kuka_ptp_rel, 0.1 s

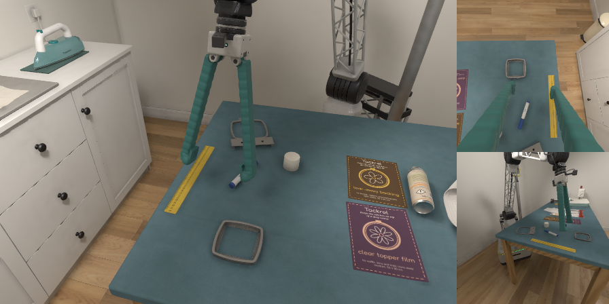R joints -21 24 84 4 59 -17, 921 348 127, 20 14 -97, 59 -81 1, 135. Torso joints 146. Camera 1195 889 613, -40 -70 -60, -87 50 -1

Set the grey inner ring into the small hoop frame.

PTP_REL {A1 -1.15, A2 0.66, A3 -0.10, A4 0.18, A5 -1.50, A6 -0.05}
